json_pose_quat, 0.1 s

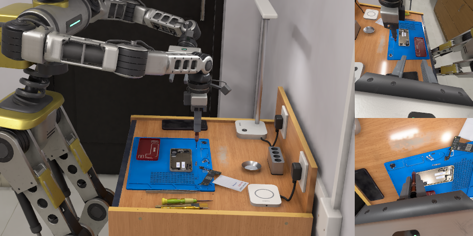R 482 65 91, 0 0 -100, 23 -97 0, 11. L 380 235 184, 0 -80 -60, -100 0 0, 40. Base. Camera 797 -1607 825, -20 90 -38, 97 23 3
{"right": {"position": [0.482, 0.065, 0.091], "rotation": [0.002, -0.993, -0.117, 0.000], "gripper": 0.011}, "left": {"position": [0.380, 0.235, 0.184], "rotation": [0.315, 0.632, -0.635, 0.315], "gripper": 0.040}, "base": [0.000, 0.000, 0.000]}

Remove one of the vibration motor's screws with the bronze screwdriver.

{"right": {"position": [0.487, 0.066, 0.091], "rotation": [0.002, -0.994, 0.107, -0.001], "gripper": 0.000}, "left": {"rotation": [0.316, 0.631, -0.635, 0.315]}}
